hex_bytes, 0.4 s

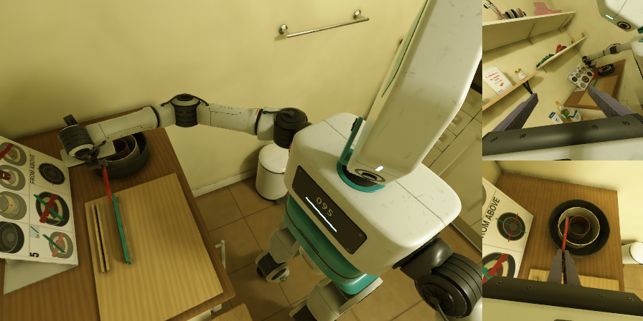R -439 726 573, -21 88 43, 90 1 43, 5. L 260 400 -61, -94 7 33, 33 42 85, 128. Base. Camera 845, 2 77 64, 100 -3 0

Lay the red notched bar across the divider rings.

BD999DA28800800800FFF800800800800800800000800800800
